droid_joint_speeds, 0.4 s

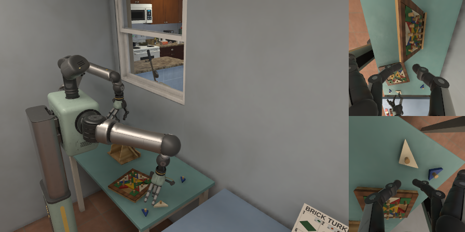R joints 85 54 -123 113 -57 -5 -70, 364 -267 75, -16 11 -98, -81 -58 7, 24, tips 0 -22 145, 23 103 129, 0 20 147, -23 102 129. L joints 131 53 -124 129 -75 19 -18, 419 262 344, 0 0 -100, 100 0 0, 23, tips 0 22 145, 23 -103 129, 0 -19 146, -23 -101 131. Torso joints 817. Base. Camera -248 -1267 1091, 55 73 -41, 80 -59 1

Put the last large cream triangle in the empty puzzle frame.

[-0.08, 0.11, 0.00, -0.21, 0.08, 0.09, -0.03, 0.81, 0.000, 0.000, 0.000, 0.000, 0.000, 0.000, 0.000, 0.000, 0.000, 0.000, 0.000, 0.000, 0.00, 0.00, 0.00, 0.00, 0.00, 0.00, 0.00, 0.81, 0.000, 0.000, 0.000, 0.000, 0.000, 0.000, 0.000, 0.000, 0.000, 0.000, 0.000, 0.000, 0.000, 0.000, 0.000, 0.000]
